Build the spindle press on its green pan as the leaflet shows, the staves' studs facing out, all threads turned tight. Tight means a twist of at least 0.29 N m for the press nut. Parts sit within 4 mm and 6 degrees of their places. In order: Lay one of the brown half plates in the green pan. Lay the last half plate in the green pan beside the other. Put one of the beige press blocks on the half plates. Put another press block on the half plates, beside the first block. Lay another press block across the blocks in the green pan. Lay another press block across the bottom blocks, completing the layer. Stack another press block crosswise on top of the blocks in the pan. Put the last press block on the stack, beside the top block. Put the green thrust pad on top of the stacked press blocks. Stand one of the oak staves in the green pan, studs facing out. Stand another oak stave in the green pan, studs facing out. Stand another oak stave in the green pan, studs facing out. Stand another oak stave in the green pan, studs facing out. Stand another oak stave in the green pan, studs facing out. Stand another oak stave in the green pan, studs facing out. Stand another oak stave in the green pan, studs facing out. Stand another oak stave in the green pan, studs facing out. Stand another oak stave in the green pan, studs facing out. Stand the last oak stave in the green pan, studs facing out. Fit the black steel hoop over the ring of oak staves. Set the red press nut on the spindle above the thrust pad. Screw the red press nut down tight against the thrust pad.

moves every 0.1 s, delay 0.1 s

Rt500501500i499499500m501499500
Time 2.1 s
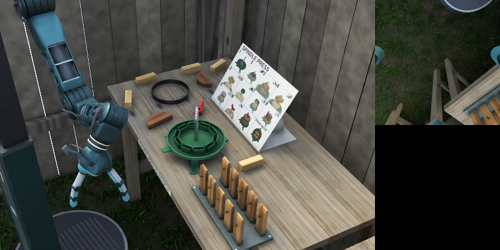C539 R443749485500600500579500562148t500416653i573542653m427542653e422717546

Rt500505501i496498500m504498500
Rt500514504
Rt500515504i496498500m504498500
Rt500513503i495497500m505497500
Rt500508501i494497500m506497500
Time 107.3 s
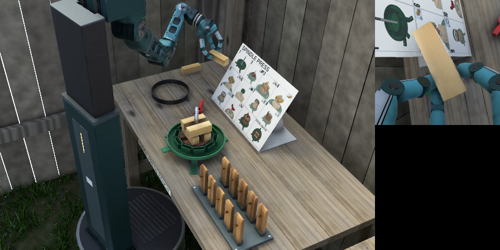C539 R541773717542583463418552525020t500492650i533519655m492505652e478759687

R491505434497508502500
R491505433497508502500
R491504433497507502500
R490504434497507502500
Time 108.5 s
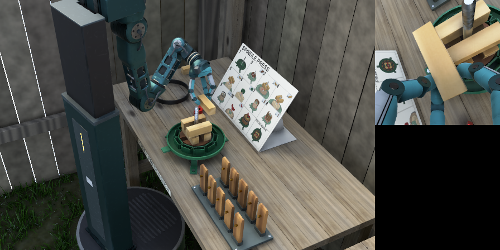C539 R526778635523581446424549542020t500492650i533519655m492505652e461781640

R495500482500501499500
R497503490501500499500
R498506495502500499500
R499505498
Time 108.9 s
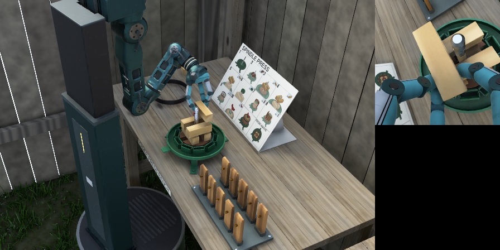C539 R524778626523581447425550543020t500492650i533519655m492505652e455781635

hold
hold
R500500501
R500501500
R499503500
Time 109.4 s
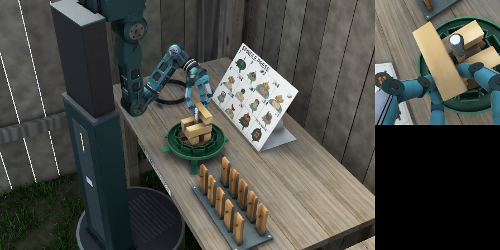C539 R524780626523582447425549544020t500492650i533519655m492505652e454781634

R499506499
R499507499
R499507500
R500506501
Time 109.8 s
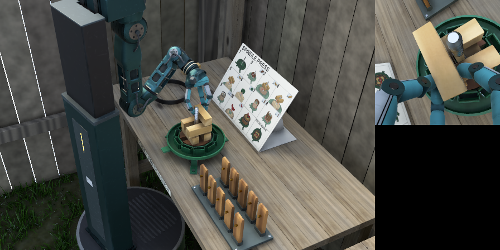C539 R523782625523582447425549544020t500492650i533519655m492505652e452781633

R500505500
R500503500
hold
hold
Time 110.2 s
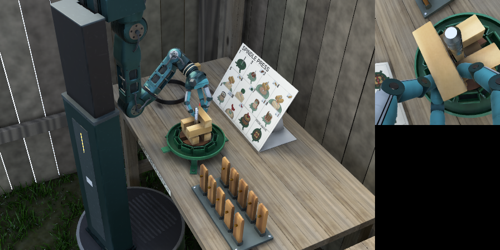C539 R523784625523582447425550544020t500492650i533519655m492505652e451781632

Rt500493500i506503500m496503500
Rt500494499i508505500
Rt500494499i508505500
Rt500495501i506504500m495503500
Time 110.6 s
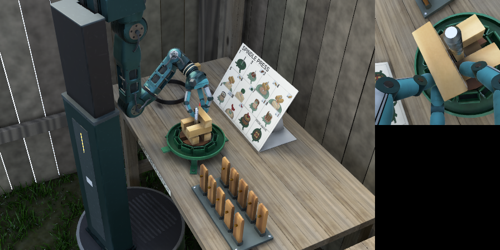C539 R523784625523582447425549544030t500487649i538522655m489506651e451781632

Rt500497502i502501499m497502501
Rt500498503i499500499
Rt500499502i499499498
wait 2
R500489500501500500500t500490500i484491500m491505500
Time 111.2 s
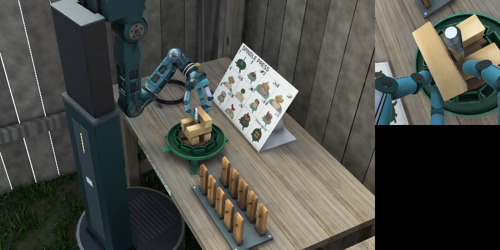C539 R523784625523582447425550544037t500483652i540523653m486508652e451781632

R500478500502502500500t500484500i489493500m486508500
R499482503510510498500t500481500i496497500m482510500
R499494508520519496500t500481500i507504499m482510500
R500510521530522491500t500482500i513508500m483510500
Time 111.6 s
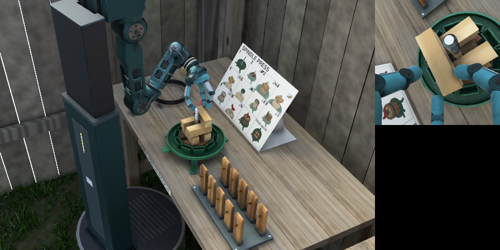C539 R523778627520587454431546556052t500465652i531518653m471516652e457781636

R501523533535521485500t500482500i516509500m483510500
R501528541534517483500t500482500i516509500m483510500
R499527544533513483500t500482500i516509500m483510500
R498524547534513485500t500482500i516509500m484509500
